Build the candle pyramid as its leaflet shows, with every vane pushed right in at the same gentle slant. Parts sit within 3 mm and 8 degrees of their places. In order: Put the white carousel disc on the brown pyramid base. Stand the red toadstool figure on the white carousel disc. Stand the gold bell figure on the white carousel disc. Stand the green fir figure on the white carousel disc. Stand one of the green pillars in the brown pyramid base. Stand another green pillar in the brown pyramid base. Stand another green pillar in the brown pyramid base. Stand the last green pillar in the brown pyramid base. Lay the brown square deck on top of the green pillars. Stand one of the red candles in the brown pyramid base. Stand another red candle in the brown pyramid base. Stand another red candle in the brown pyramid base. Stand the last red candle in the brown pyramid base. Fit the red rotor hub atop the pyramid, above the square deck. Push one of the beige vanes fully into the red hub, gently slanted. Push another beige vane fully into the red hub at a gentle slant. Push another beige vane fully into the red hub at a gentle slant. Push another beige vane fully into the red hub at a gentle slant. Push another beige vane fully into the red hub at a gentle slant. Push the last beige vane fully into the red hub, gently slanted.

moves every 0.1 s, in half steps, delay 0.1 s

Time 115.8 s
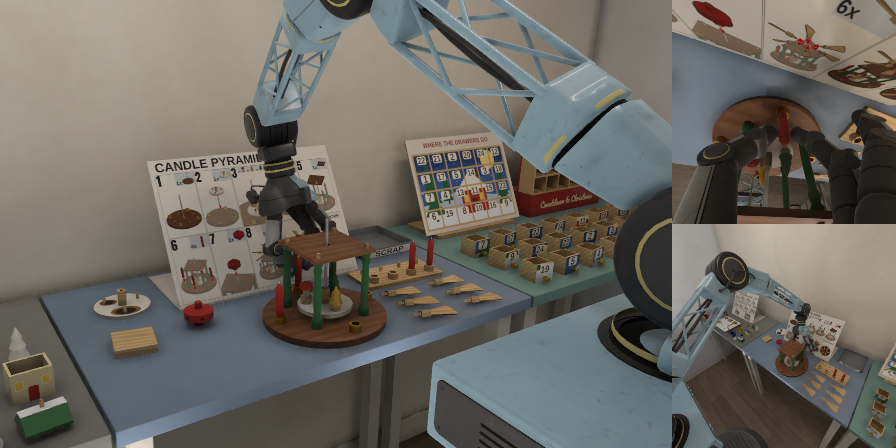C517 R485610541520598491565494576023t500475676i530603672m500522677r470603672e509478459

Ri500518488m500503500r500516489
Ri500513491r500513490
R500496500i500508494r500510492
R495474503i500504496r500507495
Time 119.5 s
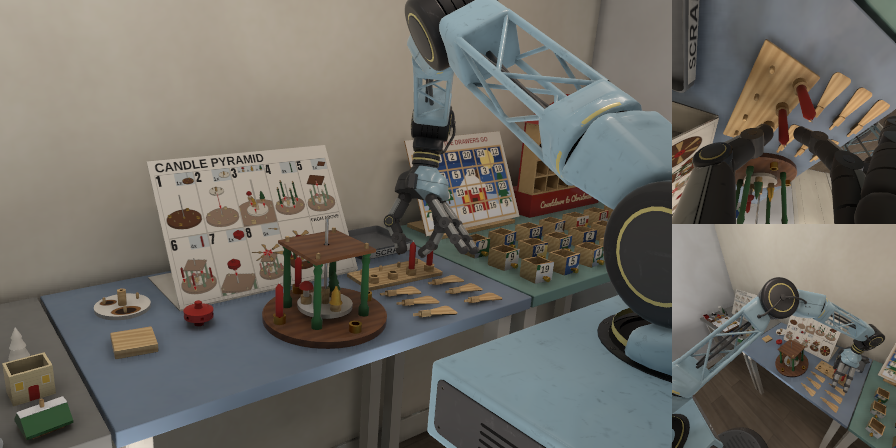C517 R546611574488594468586494450022t500475676i530625657m500521678r470621660e543494494

Rt500506500m500494500
Rt500505500m500494500
Rt500506500m500494500
Rt500506500m500494500
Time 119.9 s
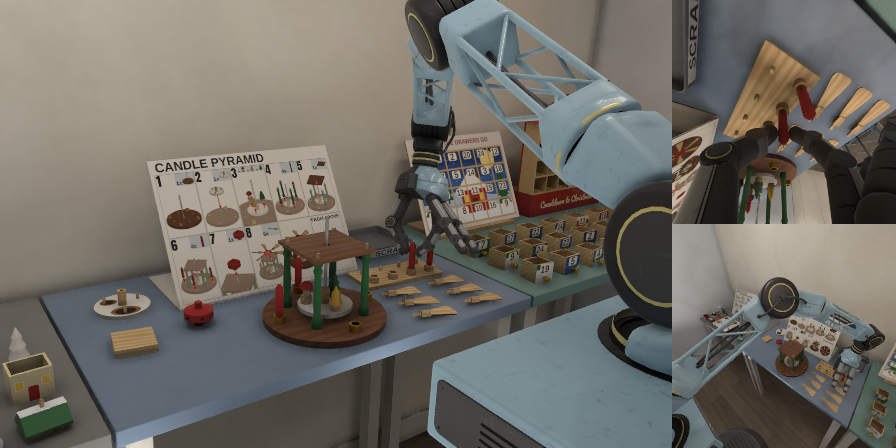C517 R546611574488594468586494450011t500480676i530625657m500515679r470621660e543494494

Rt500503499m500495498
Rt500506497i500497503m500488494r500501499
Rt500510495i500493506m500482491r500497503
Rt500511495i500492507m500482492r500493505
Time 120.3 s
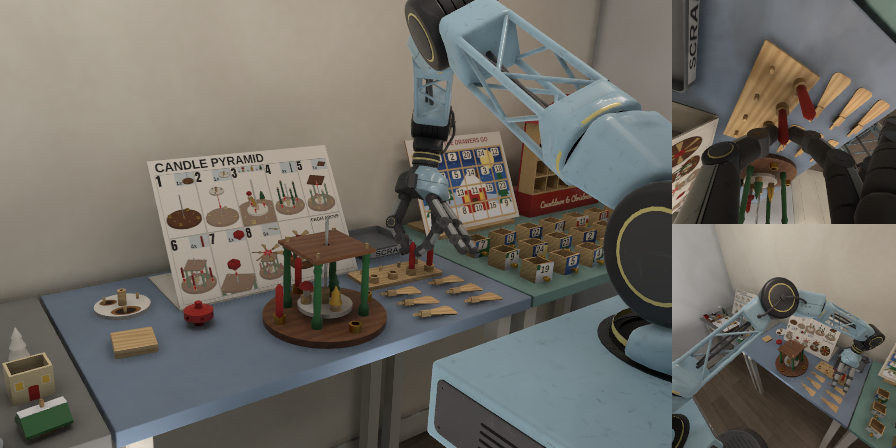C517 R546611574488594468586494450009t500481676i530623658m500514678r470620661e543494494

R500496500t500512495i500492506m500482492r500492506
R500482500i500492506r500492506
R498464497i500492506r500492505
R483454475i500492505r500494504
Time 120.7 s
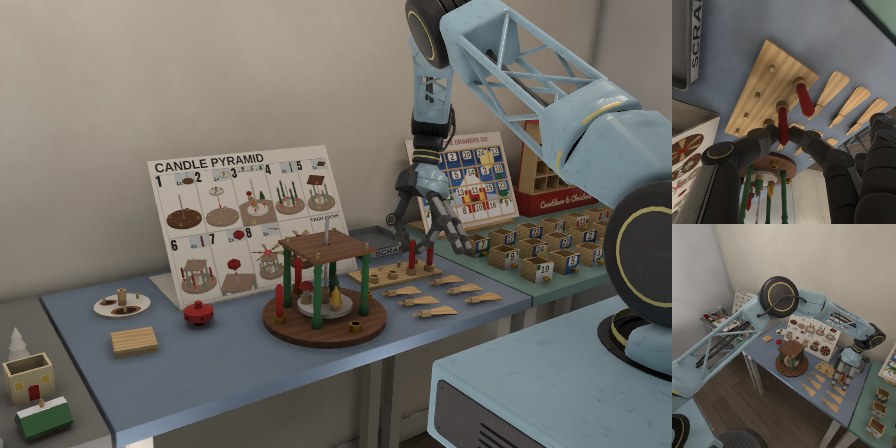C517 R546609574488594468586494450008t500482676i530613666m500513678r470611668e543494494

R466454450499502498500
R447466425i500496502r500495503e455440443
R438480409499504498500i500494503r500496502e450438434
R433490402i500493504e455440431
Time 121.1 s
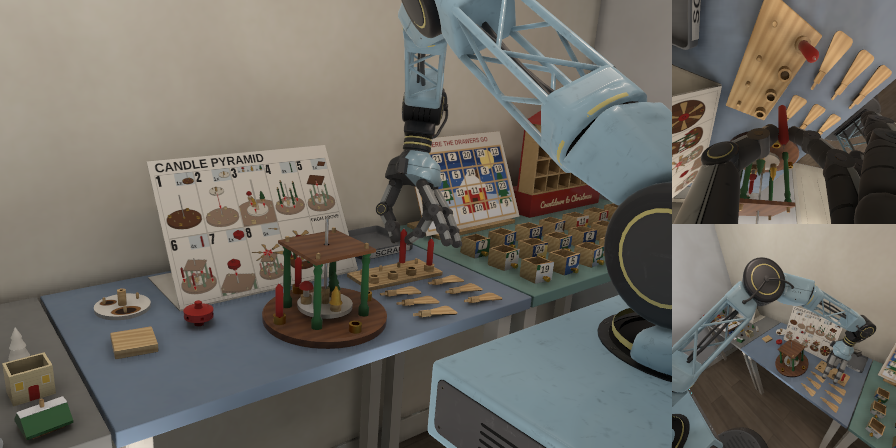C517 R536600559487594468585494448008t500482676i530605671m500513678r470603673e535479481

R433494402498504501500i500493504r500498501e461446433
R438500409498504501500i500495503r500497502
R444504419
R458512441499502498500
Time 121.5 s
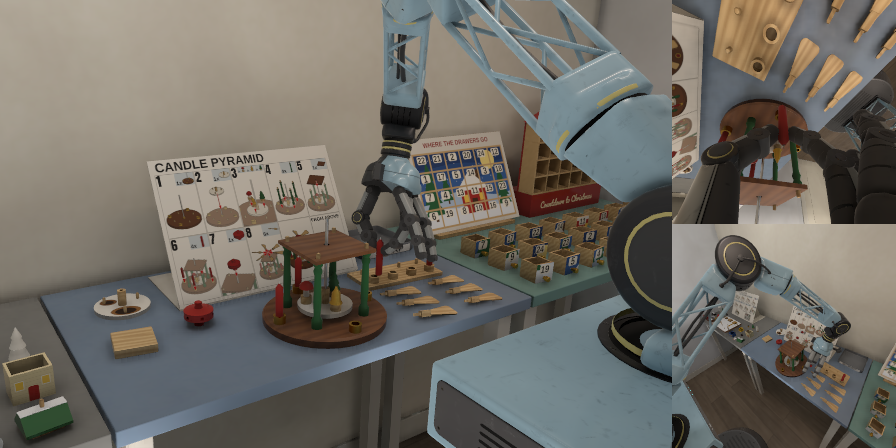C517 R524600541486594468584494446008t500482676i530598675m500513678r470601674e529470470

R473520462r500500499
R488516484
Ri500500499r500500499
Rr500496502
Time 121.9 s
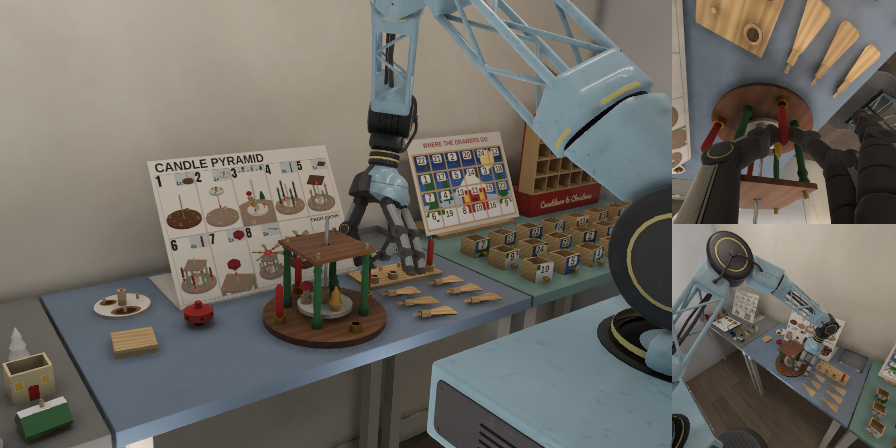C517 R519603534487594468583493445008t500482676i530597676m500513678r470600674e525468465

R500500500
Ri500498501r500495502
R501508497
R501516497
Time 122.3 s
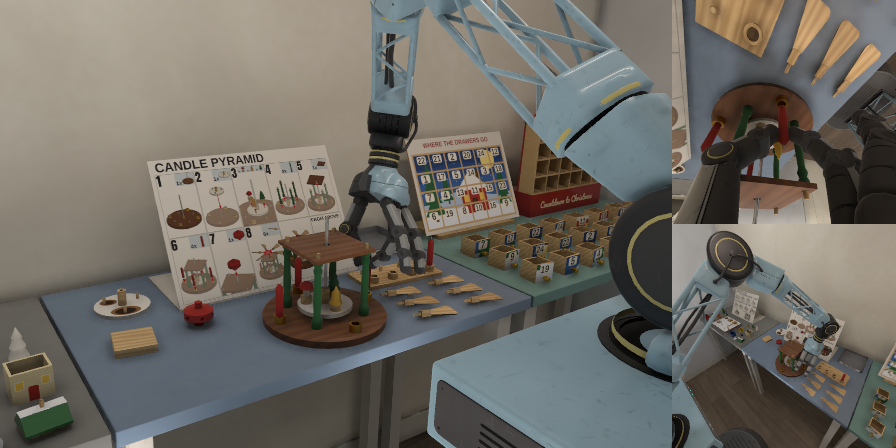C517 R519604534487594468583493445008t500482676i530596676m500513678r470594676e525468466

R500518500
R501516502
hold
hold
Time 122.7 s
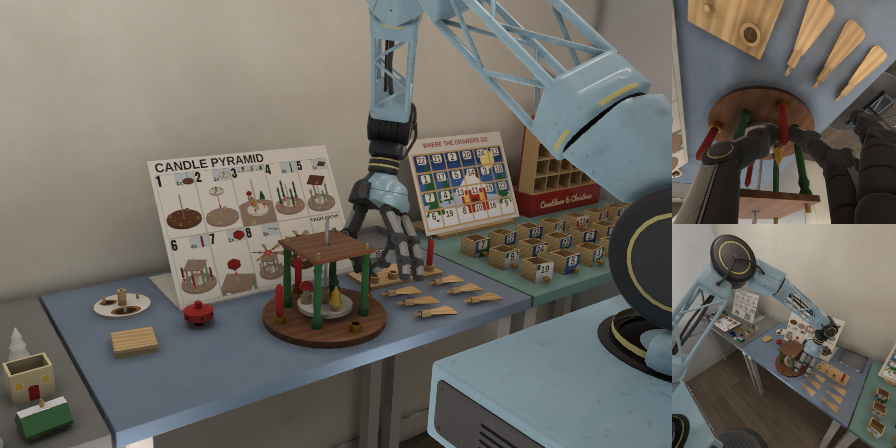C517 R519607534487594468583493445008t500482676i530595676m500513678r470594676e525470467

hold
R500510500
R500518500
R500514500
hold
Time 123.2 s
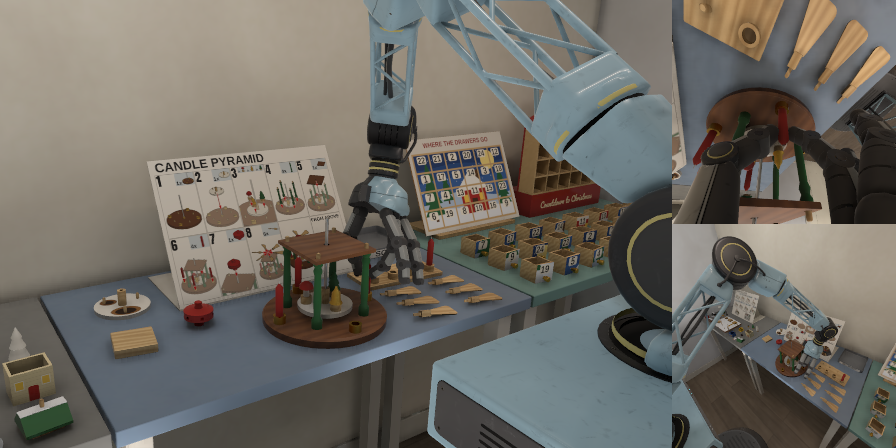C517 R519609534487594468583493445008t500482676i530595676m500513678r470594676e525471468

hold
hold
Rt500506498m500491497
Rt500499500m500499500
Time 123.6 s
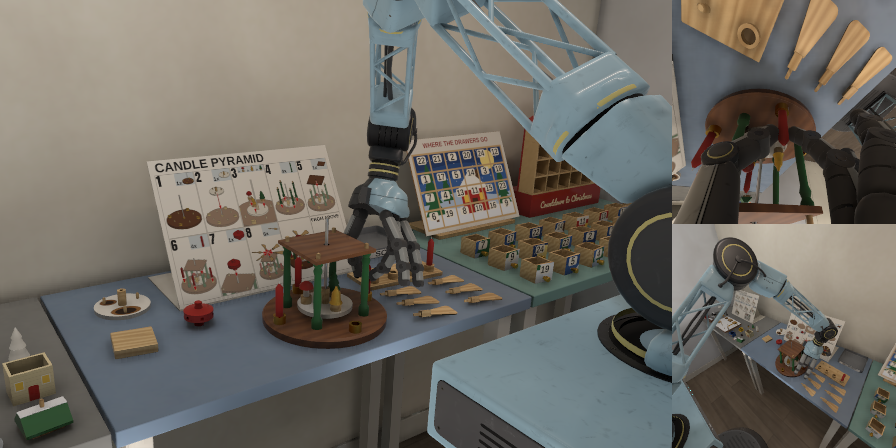C517 R519609534487594468583493445008t500482676i530595676m500514678r470594676e525471468

Rm500501500
Rt500499500
Rt500499500
Rm500501500
Rt500495500i500502499m500505500r500502499
Rt500490499i500516492m500511499r500515492
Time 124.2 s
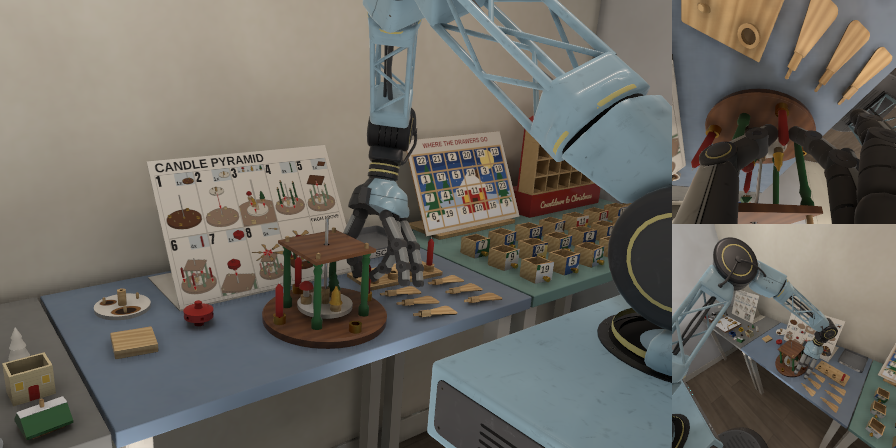C517 R519609534487594468583493445013t500480676i530595676m500516678r470594676e525471468

Rt500492500i500519489m500509500r500520489
Rt500496500i500516490r500517490
Ri500512491m500501500r500514490
Ri500512491r500512491
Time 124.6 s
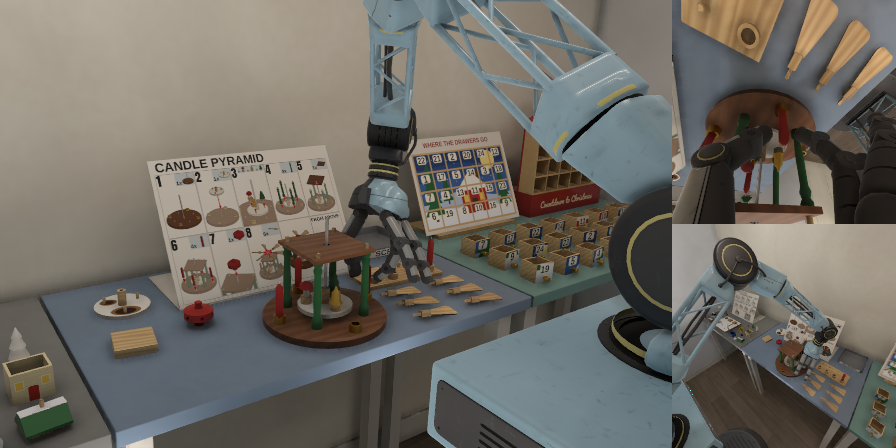C517 R519610534487594468583493445029t500472676i530613666m500525678r470613666e525471468

R502486503i500509492
R505460513i500506495r500506496
R512444525502486499500
R519442533502460499500
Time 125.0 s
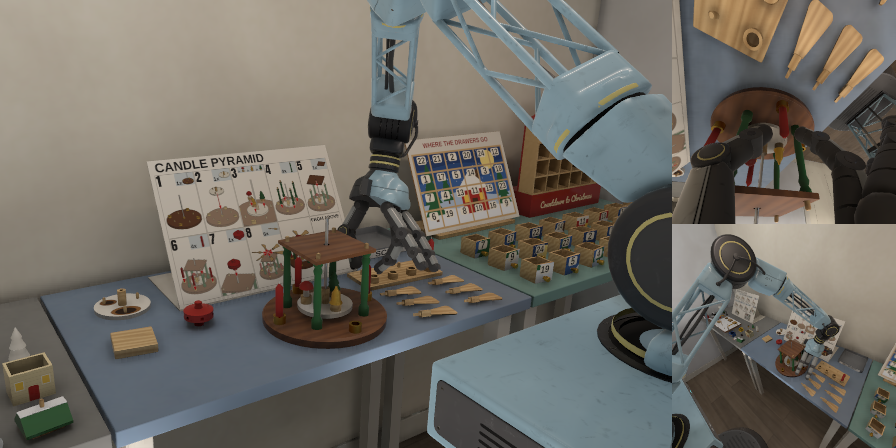C517 R520604536487594468584493446029t500472676i530624657m500525678r470625657e525470467

R521456536502434499500
R523476535502418499500r500501499
R523494531504410500500
R523500528504408500500r500502498
